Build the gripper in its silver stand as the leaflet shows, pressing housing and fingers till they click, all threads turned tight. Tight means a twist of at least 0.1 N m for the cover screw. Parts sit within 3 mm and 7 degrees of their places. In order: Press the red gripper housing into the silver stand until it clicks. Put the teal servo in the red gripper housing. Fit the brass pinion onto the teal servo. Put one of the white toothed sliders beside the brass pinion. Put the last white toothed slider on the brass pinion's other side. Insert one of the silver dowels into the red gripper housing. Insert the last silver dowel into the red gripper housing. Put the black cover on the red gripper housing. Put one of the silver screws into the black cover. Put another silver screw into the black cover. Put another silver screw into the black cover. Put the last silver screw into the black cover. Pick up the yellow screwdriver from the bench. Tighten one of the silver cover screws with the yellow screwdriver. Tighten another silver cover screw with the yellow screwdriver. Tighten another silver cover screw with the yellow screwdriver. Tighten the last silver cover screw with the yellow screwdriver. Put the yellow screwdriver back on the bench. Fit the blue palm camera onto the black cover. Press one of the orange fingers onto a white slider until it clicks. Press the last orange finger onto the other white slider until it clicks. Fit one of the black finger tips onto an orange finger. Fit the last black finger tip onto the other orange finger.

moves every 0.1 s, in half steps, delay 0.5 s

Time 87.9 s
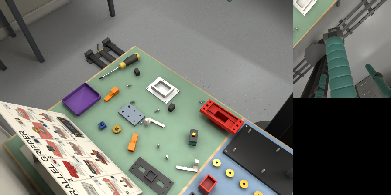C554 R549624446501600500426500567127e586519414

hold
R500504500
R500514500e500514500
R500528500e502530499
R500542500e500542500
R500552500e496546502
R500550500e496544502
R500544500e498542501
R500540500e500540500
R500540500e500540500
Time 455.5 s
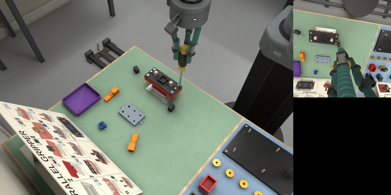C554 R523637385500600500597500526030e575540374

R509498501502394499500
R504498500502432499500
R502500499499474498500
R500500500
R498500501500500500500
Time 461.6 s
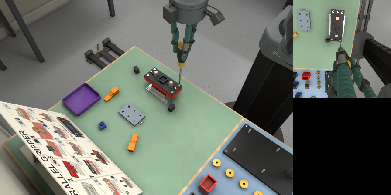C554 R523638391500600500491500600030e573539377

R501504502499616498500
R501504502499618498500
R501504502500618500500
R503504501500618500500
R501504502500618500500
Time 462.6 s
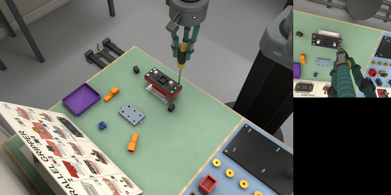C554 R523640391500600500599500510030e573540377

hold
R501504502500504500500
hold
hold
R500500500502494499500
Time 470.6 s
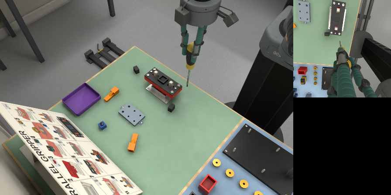C554 R529636387500600500485500599030e580537375

R502514499500510500500
R500510500500550500500
R500506500499592498500
R501506502499612498500
R501506502499618498500
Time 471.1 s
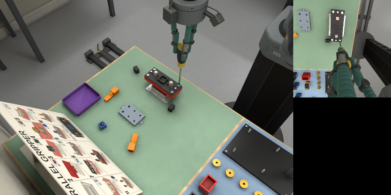C554 R523639391500600500491500600030e573539377

R501504502499620498500
R503504501500618500500
R503504501500618500500
R502504499499618498500
R501504502499618498500
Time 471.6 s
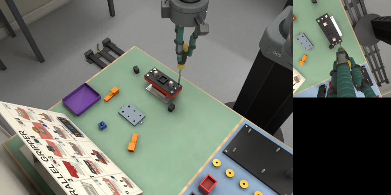C554 R523640391500600500555500584030e573540377

R502504499501618497500
R502504499501620497500
R503504501501612497500
R503504501500570500500
R503504501502526499500
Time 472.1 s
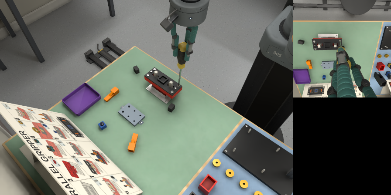C554 R523640391500600500599500490030e573540377

hold
R500504500501500497500
hold
hold
R503500501500494500500
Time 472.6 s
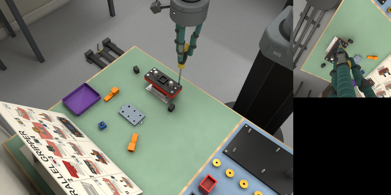C554 R523640391500600500558500418030e574541377

R501496502502480499500
R500494500502442499500
R498496501502404499500
R498500501500384500500
R498500501500382500500
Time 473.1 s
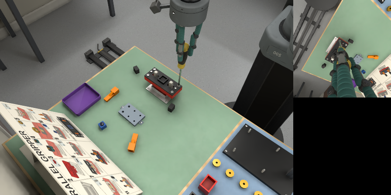C554 R523640391500600500557500418030e574541377

R497500499498382501500
R499500498500382500500
R499498498500382500500
R500500500500382500500e500500500
R500500500498380501500
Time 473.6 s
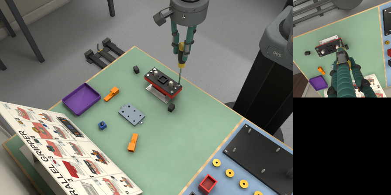C554 R523640391500600501597500478030e574540377

R501500497500380500500
R499500498500380500500
R499500498500382500500
R502498499500382500500
R502500499500380500500
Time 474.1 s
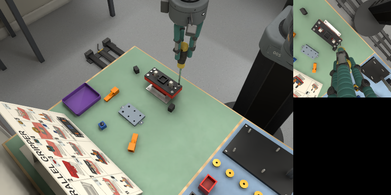C554 R523640391500600500564500577030e573540377

R502500499500380500500
R502500499500382500500
R503500501500382500500
R503500501500380500500e500502500
R503500501500380500500
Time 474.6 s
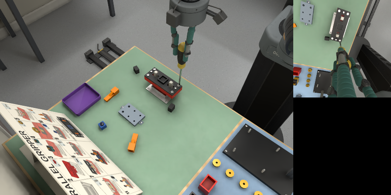C554 R523640391500600500460500592030e573539378

R503500501502382499500
R503502501502382499500
R502506504502396499500
R501508502502480499500
R500510500501570497500
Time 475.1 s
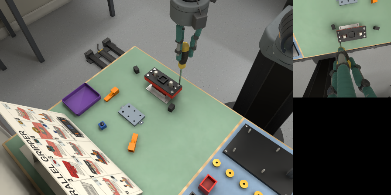C554 R523640391500600499400500505030e573538379

R499510498503612497500
R500510500501622497500
R502506499501624497500
R500508500499624498500
R500506500500622496500
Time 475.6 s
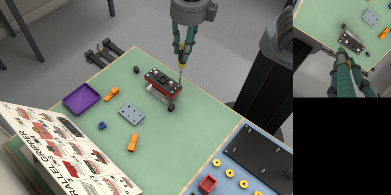C554 R524640391500600499415500447030e573537379

R500506500500622496500
R500506500499624498500
R501508502499624498500
R500508500499624498500
R500508500501622497500
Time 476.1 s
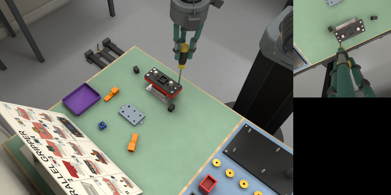C554 R523640391499600500414500551030e573538378

R500508500501622497500
R503506501500624500500
R503508503500624500500
R501508502501624497500
R501508502501624497500
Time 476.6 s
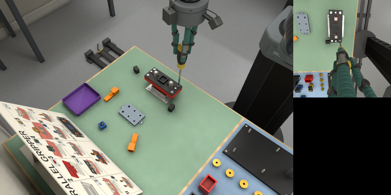C554 R523640391500600500508500600030e573539378

R503508501501624497500
R505508502502622499500
R503508501501624497500
R503508501501622497500
R503508501501614497500
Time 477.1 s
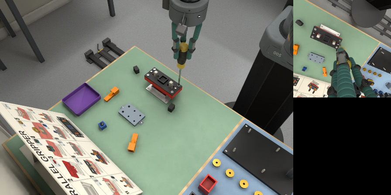C554 R523640391500600500593500536030e573540377

R503506501501574497500
hold
hold
hold
R503502501501496497500
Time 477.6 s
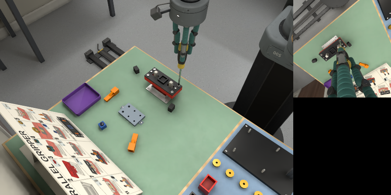C554 R523640391500600500574500432030e573540377

R503498501501484497500
R503496501502444499500
R500498500502404499500
R500500500501386497500e497506497
R498500501499382498500
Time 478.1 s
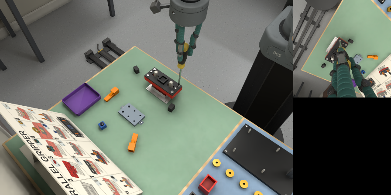C554 R523640391500600500558500419030e573541377

R500500500500382500500
R499500498500380500500
R497500499500380500500
R499500498500382500500
R499500498498382501500
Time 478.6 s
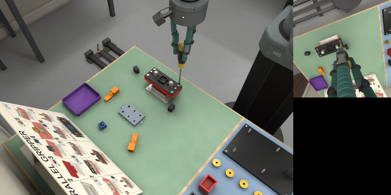C554 R523640391501600500597499477030e573541377

R499500498498380501500
R499500498500380500500
R500500500500382500500
R502500499500382500500
R502500499498380501500
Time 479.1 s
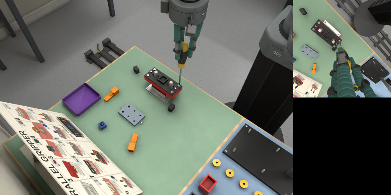C554 R523640391500600501564499577030e573540377

R502500499500380500500
R502500499500380500500
R502500499500382500500
R503500501500382500500
R503500501500382500500
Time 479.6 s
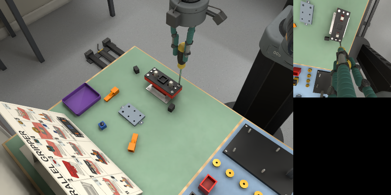C554 R523640391500600500460500592030e573539377

R501500502500380500500
R501502502500380500500
R501506502500396500500e498502501
R503508501502480499500
R501510497502568499500
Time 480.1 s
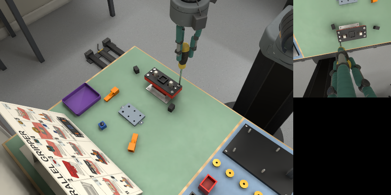C554 R523640390500600500400500506030e573538378

R501506497501614497500
R500506500498622496500
R500506500498624496500
R502506499499624498500
R501506497501622497500
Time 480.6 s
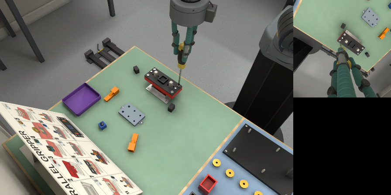C554 R523640391500600500416499446030e573537379

R500506500501622497500
R498506501499624498500
R501506502499624498500
R501506502499624498500
R501506502499624498500
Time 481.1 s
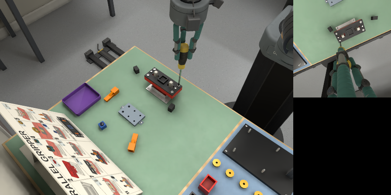C554 R523640390499600500414499551030e573538378

R501506502499622498500
R501506502501622497500
R503506501501624497500
R503506501502624499500
R503506501502624499500
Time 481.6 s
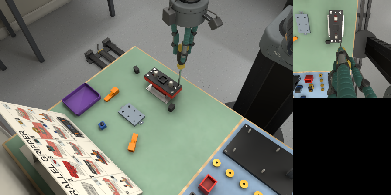C554 R523640391500600500509500600030e573539378

R503506503501622497500
R503506503499622498500
R503506501501622497500
R503506501501624497500
R504506500501614497500
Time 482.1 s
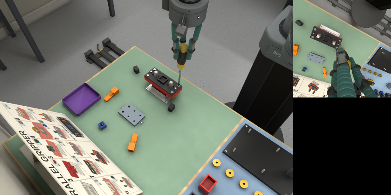C554 R523641391500600500593500536030e573540377

R503506501501574497500
hold
R502506499501506497500
hold
R503504501
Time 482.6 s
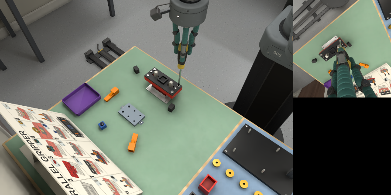C554 R523641391500600500573500432030e573541377

R503500501501496497500
R501496502501482497500
R501496502501444497500
R501496502502404499500e499504498
R500500500500384500500
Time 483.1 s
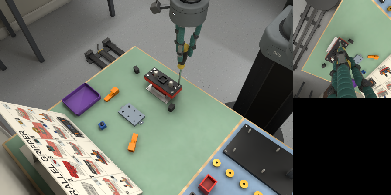C554 R523641391500600500557500418030e573541377

R500500500500382500500
R499500498500380500500
R497500499500380500500
R497500499500382500500
R500500500500382500500
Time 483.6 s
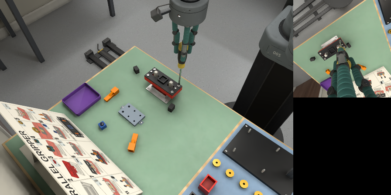C554 R523640391500600500590500456030e574541377

R499500498500380500500
R499500498500380500500
R501500497500382500500
R502498499500382500500
R502498499500380500500
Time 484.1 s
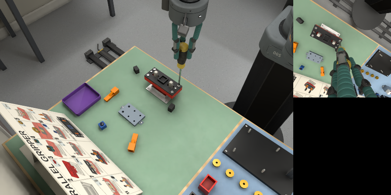C554 R523640391500600500580500561030e573540377

R502500499499380498500
R502500499499382498500
R502500499500382500500e500500500
R503500501500380500500
R502500499500380500500
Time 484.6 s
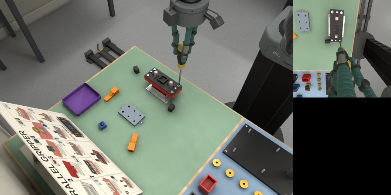C554 R523640391500600500481500598030e573539377

R501500502500382500500
R501502502500382500500
R501504502500380500500
R501506502500396500500
R500508500500476500500
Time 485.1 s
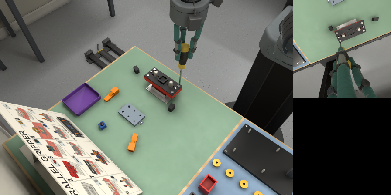C554 R523640390500600500404500527030e573538378

R501510497500562500500
R501512497500604500500
R499512498500612500500
R497512499501614497500
R496512500501614497500
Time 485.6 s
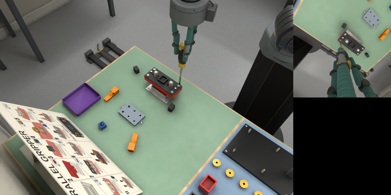C554 R523640391501600500424500435030e572537380

R498512501501614497500
R499512503502614499500
R499512503502614499500
R499512503502614499500
R499512503502614499500
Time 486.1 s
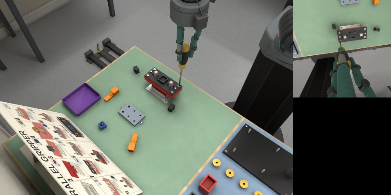C554 R523640390501600500403501522030e573538379

R501512502501614497500
R502512504503614497500
R502512504503614497500
R503512503503614497500e499514492
R503512501501614497500e499512494
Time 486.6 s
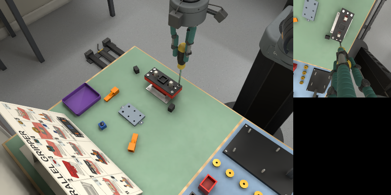C554 R523640390500600499469501595030e572538378

R504512500501614497500
R503512501501614497500
R503512501500614496500
R504512500500606496500
R504512500501568497500
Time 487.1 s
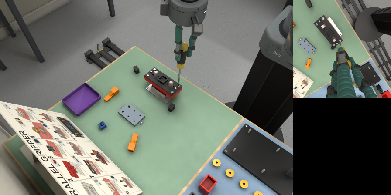C554 R522640391500600499566501575030e573540377

R504510500501528497500
hold
R502510499
R502508499
R500496500501496497500
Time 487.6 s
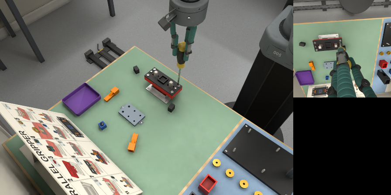C554 R523640391499600500599501487030e573541377

R498482501501484497500
R497480499500452500500
R503490497498420501500
R509498490500406500500
R511500485500404500500
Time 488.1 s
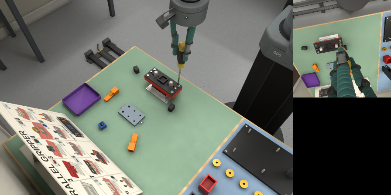C554 R523640391500600500598500483030e574541377

R512498482500402500500
R514498481500402500500
R514498481499402498500
R514498481499402498500
R510498487498402501500
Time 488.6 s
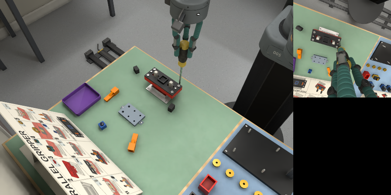C554 R524637390500600501591500542030e575539376

R507500491498408501500
R503500497500442500500
R500500500
hold
hold
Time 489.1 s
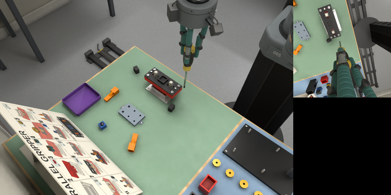C554 R527637385500600500522500598030e578538374

R490500513
R480502526500502500500
R477504532500504500500
R478506529500504500500
R485510517500504500500
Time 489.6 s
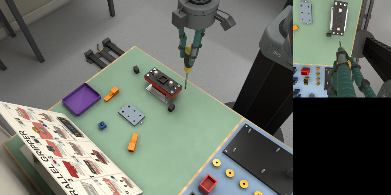C554 R528637384500600500487500599030e579537374

R495514504501504502500
R500518500
R502516499500508500500
R501510502499546498500
R500508500499586498500
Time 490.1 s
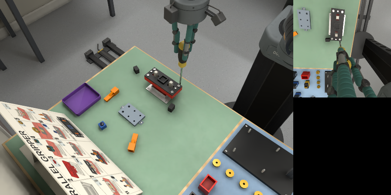C554 R523638391501600500490500599030e574538377

R500508500500608500500
R502508499500604500500
R500508500500566500500
R500508500500526500500
hold
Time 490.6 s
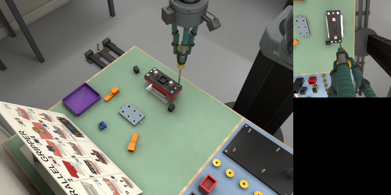C554 R522641391500600500514500599030e572539378

R500508500500500500500
R500508500500506500500
R500508500500546500500
R500506500500586500500
R500506500499606498500e501510497
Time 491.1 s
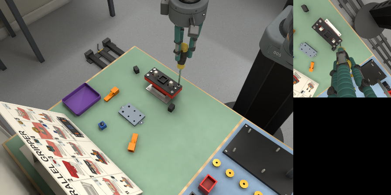C554 R523641391500600500567500574030e572539378

R500506500500604500500
R502504499500566500500
R500504500500524500500
hold
hold
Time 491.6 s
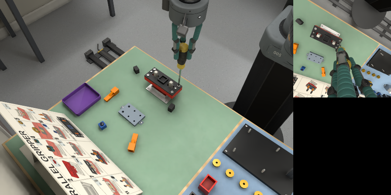C554 R523641391500600500592500540030e573540377

R502504499500544500500
R502506499500588500500
R502506499500604500500
R500506500499598498500
R500506500501562497500
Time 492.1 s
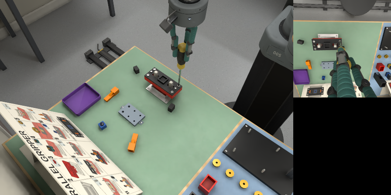C554 R523641391501600500600499501030e573541377

R500506500502526499500
hold
hold
R500506500500550500500
R500504500499590498500
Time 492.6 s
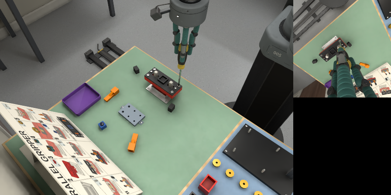C554 R523641391500600500575499434030e573541377

R500506500500570500500
hold
hold
hold
R500504500501494497500
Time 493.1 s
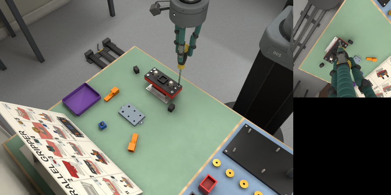C554 R523641391500600500554500416030e573541377

R500504500502484499500
R500496500500486500500
R500486500
R500474500
R497468503500498500500
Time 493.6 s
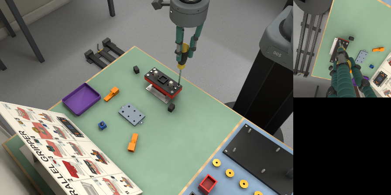C554 R523641391500600500537500407030e574541377

R475466517499494503500
R449470533495486509500
R440488549487466521500
R446506558481448532500
R456516560483442542500
